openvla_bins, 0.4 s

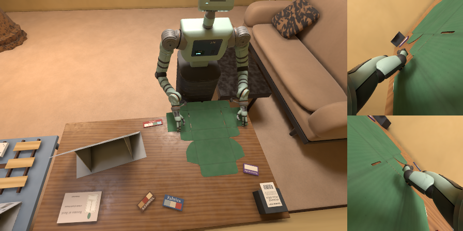R 34 75 1152, 2 78 63, 9 63 -77, 2, tips 45 76 58, 17 90 104, 3 91 105. L 498 40 1186, 1 78 63, -9 -63 77, 2, tips 46 -76 59, 18 -90 104, 3 -91 105. Base. Camera 1769, 2 -54 -84

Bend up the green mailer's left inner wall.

114 110 89 128 128 128 4 128 128 128 128 128 128 128 128 128 129 110 90 128 128 128 5 128 128 127 128 128 128 128 128 128 128 128 128
